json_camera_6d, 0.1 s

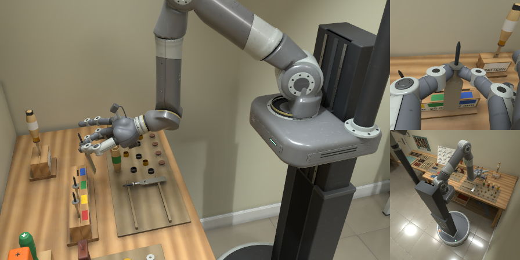R -346 49 1168, -94 34 2, -17 -51 85, 2, tips 0 -13 174, 30 96 176, 0 12 176, -30 95 176. Base. Camera 1721, 1 -84 -54
{"arm": {"position": [-0.346, 0.049, 1.168], "rotation": [-0.299, -0.791, -0.533, -0.169, -0.506, 0.846], "gripper": 0.002, "thumb": [0.000, -0.013, 0.174], "index": [0.030, 0.096, 0.176], "middle": [0.000, 0.012, 0.176], "ring": [-0.030, 0.095, 0.176]}, "base": [0.000, 0.000, 0.000]}

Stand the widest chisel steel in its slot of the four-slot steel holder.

{"arm": {"position": [-0.370, 0.042, 1.178], "rotation": [-0.154, -0.823, -0.546, -0.197, -0.516, 0.834], "gripper": 0.000, "thumb": [0.000, 0.019, 0.154], "index": [0.030, 0.095, 0.176], "middle": [0.000, -0.036, 0.142], "ring": [-0.030, 0.094, 0.176]}, "base": [0.000, 0.000, 0.000]}
